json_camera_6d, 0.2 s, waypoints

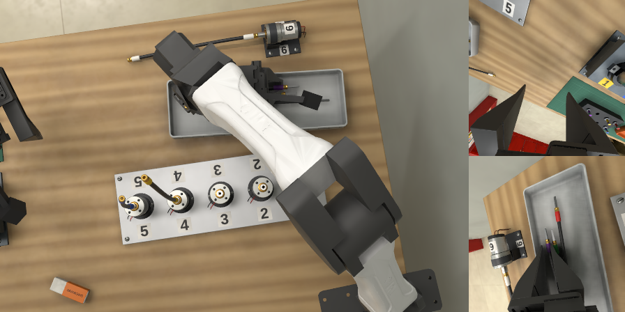R 74 -118 814, 40 -18 90, 6 98 17, 14. L -320 -13 698, 2 -10 99, -91 41 6, 75. Camera 1642, 0 -10 -99
{"right": {"position": [0.074, -0.118, 0.814], "rotation": [0.916, 0.015, -0.400, 0.060, 0.983, 0.173], "gripper": 0.014}, "left": {"position": [-0.320, -0.013, 0.698], "rotation": [0.418, 0.905, 0.080, -0.908, 0.414, 0.062], "gripper": 0.075}}

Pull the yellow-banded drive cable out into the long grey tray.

{"right": {"position": [0.074, -0.118, 0.814], "rotation": [0.916, 0.015, -0.400, 0.060, 0.983, 0.174], "gripper": 0.014}, "left": {"position": [-0.320, -0.013, 0.698], "rotation": [0.419, 0.905, 0.081, -0.908, 0.415, 0.062], "gripper": 0.075}}
